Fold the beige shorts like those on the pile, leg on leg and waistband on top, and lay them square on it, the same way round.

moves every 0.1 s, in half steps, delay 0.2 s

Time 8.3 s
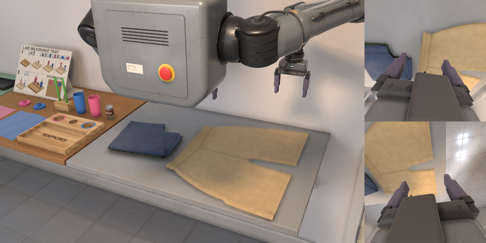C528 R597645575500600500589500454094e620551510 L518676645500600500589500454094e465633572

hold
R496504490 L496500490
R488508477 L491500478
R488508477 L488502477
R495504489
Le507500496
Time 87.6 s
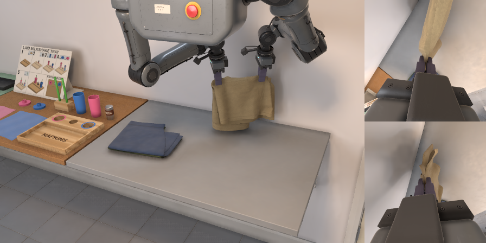C528 R582657642499598522504522403008e601595555 L533657640507597523506522403007e460618579

R496500498504518500500e468530480 L495498529505518504500
R493500497504520500500e469528481 L496498528505518504500
R495500496504520500500 L499498529505520504500
R493498497504520500500 L498500530506520506500
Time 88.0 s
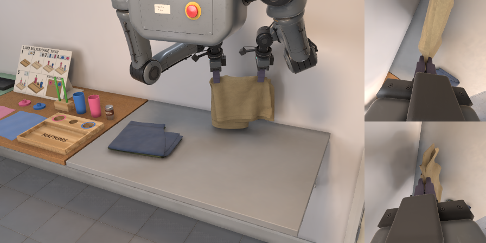C528 R581657642502597525492525403008e595601552 L532657646507597524493525403007e460618582

R494498499505520497500e470522479 L498500530505518504500
R490500499505520497500e472522478 L498498530505518504500
R491500496504520500500e476518477 L500500526504520502500
R493498497504518500500e480516479 L501498528506520501500
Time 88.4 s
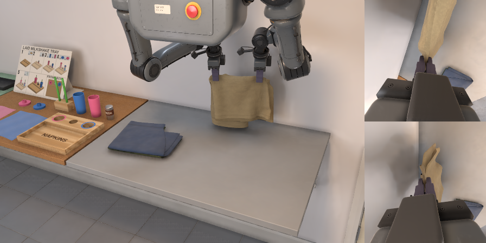C528 R579657641508596527476528407008e588607547 L532657653508596527477528407007e460616589

R492498498504518500500 L500498526504518500500
L501498516
R498500501502504499500e496502493 L501500506502504499500
R500498500
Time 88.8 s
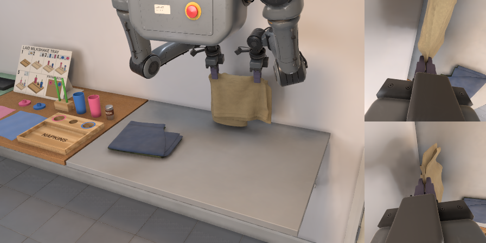C528 R578657641511595529466530411008e585609544 L532657658511595528466530411007e459615593

hold
hold
hold
hold
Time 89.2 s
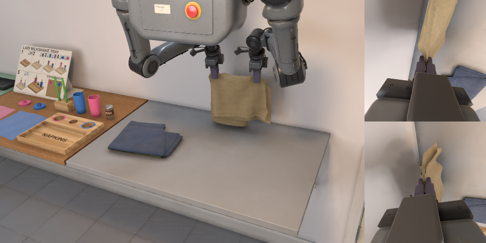C528 R578657640511595529465531412008e584610543 L532657659511595529466531411007e458615594

hold
hold
hold
hold
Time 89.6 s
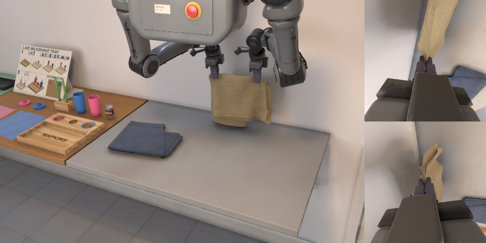C528 R578657641511595529465531411008e584610543 L532657658511595529466531411007e458615594

hold
hold
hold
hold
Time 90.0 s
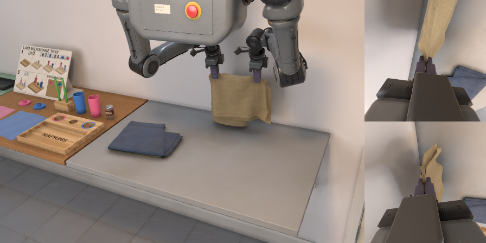C528 R578657641511595529465531411008e584610543 L532657658511595529466531411007e458615594

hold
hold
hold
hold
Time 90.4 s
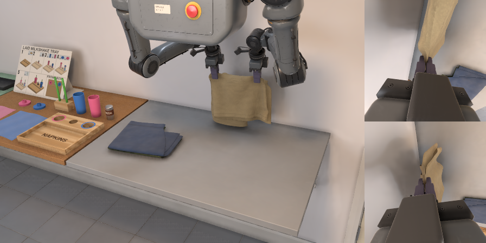C528 R578657641511595529465531411008e584610543 L532657658511595529466531411007e458615594

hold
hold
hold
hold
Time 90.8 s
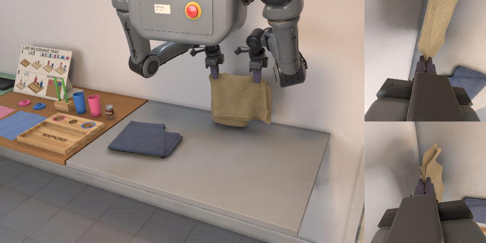C528 R578657641511595529465531411008e584610543 L532657658511595529466531411007e458615594

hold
B500501500
B498507501
B496517503
B494528504
B491537505
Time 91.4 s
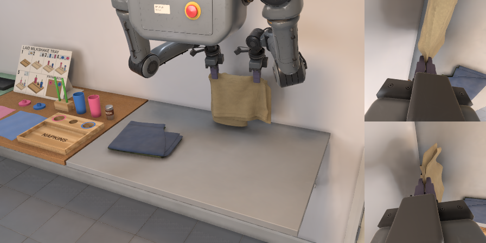C528 R576657641512595529466531411008e581610544 L530657659512595529466531411007e455615594

B489545506
B487552508
B486558509
R498500501 B486562509
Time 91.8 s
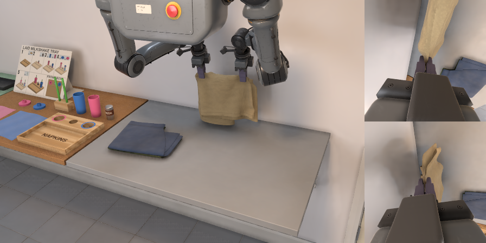C528 R556657647511595529467531411008e561610550 L510657664511595529467531411007e434615598

B485564509
B485563509
B485562509
B486558508
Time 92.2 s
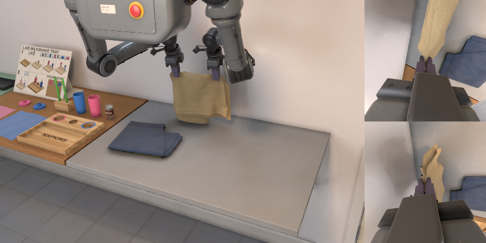C528 R529657654510595529469531410008e540610556 L483657670510595529470531410007e412615602

L500498500 B487553508
B489547507
B491540506
B493531504
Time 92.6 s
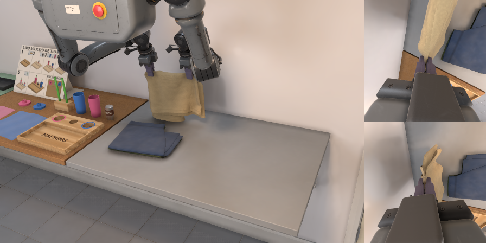C528 R499657661509595530472531409008e513610564 L452657676509595530472531409007e384615606

B495520503
B497510501
hold
hold
